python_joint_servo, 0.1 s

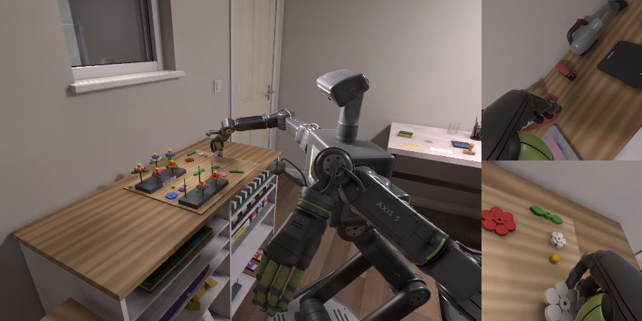R joints 103 87 -109 88 55 -70 73, 432 -633 40, 1 0 -100, 45 -89 0, 25, tips 16 20 106, 16 75 108, 6 44 63, -10 41 57, -21 41 51. L joints 83 93 -45 124 76 -107 62, 335 454 237, 0 0 -100, -77 -64 0, 96, tips 15 12 123, 21 -106 124, 4 -106 125, -13 -107 122, -28 -104 102. Torso joints 364. Base. Camera 449 826 637, -10 -91 -40, -99 10 1
right.servo_j([1.806, 1.511, -1.907, 1.544, 0.968, -1.224, 1.274])
right.gripper.move(0.025)
right.move_thumb(0.016, 0.020, 0.106)
right.move_index(0.016, 0.075, 0.108)
right.move_middle(0.006, 0.044, 0.063)
right.move_ring(-0.010, 0.041, 0.057)
right.move_little(-0.021, 0.041, 0.051)
left.servo_j([1.447, 1.628, -0.782, 2.170, 1.328, -1.869, 1.077])
left.gripper.move(0.096)
left.move_thumb(0.015, 0.012, 0.123)
left.move_index(0.021, -0.106, 0.124)
left.move_middle(0.004, -0.106, 0.125)
left.move_ring(-0.013, -0.107, 0.122)
left.move_little(-0.028, -0.104, 0.102)
torso.move(0.364)
base.move(0.000, 0.000, 0.000)

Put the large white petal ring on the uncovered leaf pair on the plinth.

right.servo_j([1.831, 1.495, -1.852, 1.658, 0.971, -1.327, 1.286])
right.gripper.move(0.009)
right.move_thumb(0.016, 0.025, 0.105)
right.move_index(0.017, 0.068, 0.106)
right.move_middle(0.006, 0.045, 0.063)
right.move_ring(-0.010, 0.043, 0.056)
